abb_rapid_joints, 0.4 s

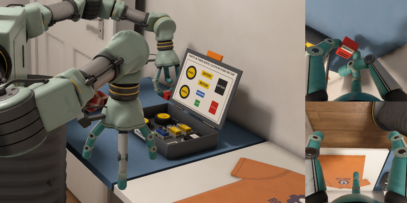R joints 110 72 -92 125 -119 124 101, 360 -350 981, 0 0 -100, 0 100 0, 142, tips 0 -82 147, 71 41 147, -71 41 147. L joints 100 57 -117 68 -87 77 75, 572 452 849, 15 -21 -97, -4 97 -22, 35, tips 0 -28 102, 38 -22 147, -3 0 142. Torso joints 294. Base. Camera 309 -1290 1494, 11 92 -37, 99 -9 6
T_ROB_R: MoveAbsJ [109.5,72.1,-92.1,125.4,-118.9,124.2,101.1], vmax, fine, tool0;
T_ROB_R: g_MoveTo 142.1;
T_ROB_R: Set_thumb [0.0,-81.8,146.7];
T_ROB_R: Set_index [70.7,40.8,146.7];
T_ROB_R: Set_middle [-70.8,40.7,146.7];
T_ROB_L: MoveAbsJ [100.3,57.0,-117.1,67.7,-87.1,76.8,75.4], vmax, fine, tool0;
T_ROB_L: g_MoveTo 34.6;
T_ROB_L: Set_thumb [0.0,-28.3,102.4];
T_ROB_L: Set_index [38.4,-22.2,147.0];
T_ROB_L: Set_middle [-3.2,-0.2,142.3];
Set_torso [293.6];
Set_base [0.0,0.0,0.0];

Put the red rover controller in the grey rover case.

T_ROB_R: Set_index [70.7,40.7,146.8];
T_ROB_L: MoveAbsJ [111.4,64.3,-119.4,92.6,-92.8,84.9,67.0], vmax, fine, tool0;
T_ROB_L: g_MoveTo 19.7;
T_ROB_L: Set_thumb [0.0,-28.6,101.6];
T_ROB_L: Set_index [27.9,-16.5,145.8];
T_ROB_L: Set_middle [6.4,-3.9,138.4];
Set_base [-0.1,0.1,0.0];
